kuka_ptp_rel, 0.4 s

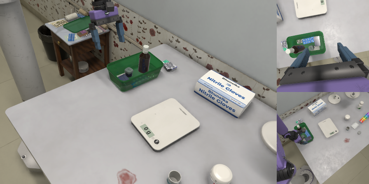R joints 24 -46 46 139 -119 25 12, 388 -32 207, 24 -30 -92, -78 -63 0, 94. Camera 492 -782 680, 2 72 -69, 100 4 8

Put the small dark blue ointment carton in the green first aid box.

PTP_REL {A1 0.06, A2 -0.16, A3 -0.29, A4 0.35, A5 -0.03, A6 0.03, A7 0.14}
